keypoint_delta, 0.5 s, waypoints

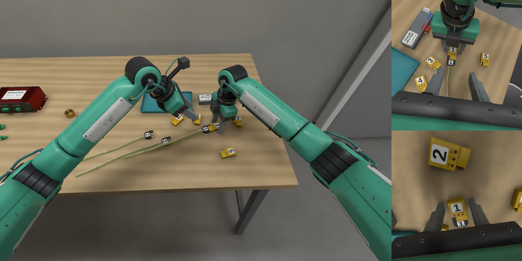R 82 620 536, -16 98 -7, 34 -2 -94, 48. L -14 489 483, 55 81 21, 34 1 -94, 48. Camera 634, 0 77 63, 100 0 0

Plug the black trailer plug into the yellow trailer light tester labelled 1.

R506458499500499501500500501 L500500500
